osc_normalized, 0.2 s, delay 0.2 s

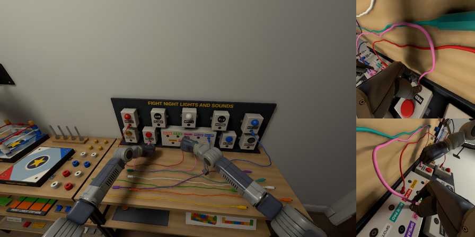R 685 -5 106, 95 -3 -32, 0 100 -9, 0, tips 16 37 125, 17 52 126, 6 45 65, -10 42 58, -22 41 53. L 684 244 46, 94 19 -27, 0 82 58, 0, tips 18 -37 124, 17 -54 126, 6 -44 67, -10 -41 60, -21 -40 54. Base. Camera 113 9 627, 84 7 -53, 8 -100 0

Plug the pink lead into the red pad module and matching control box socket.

[-0.050, 0.024, 0.003, 0.003, 0.011, 0.002, 1.00, 0.000, 0.000, 0.000, 0.000, 0.000, 0.000, 0.000, 0.000, 0.000, 0.000, 0.000, 0.000, 0.000, 0.000, 0.000, -0.046, -0.012, -0.002, -0.005, 0.021, -0.002, 1.00, 0.000, 0.000, 0.000, -0.004, 0.004, -0.006, 0.000, 0.000, 0.000, -0.006, -0.002, -0.008, -0.001, -0.002, -0.008, 0.005, 0.000, -0.002]
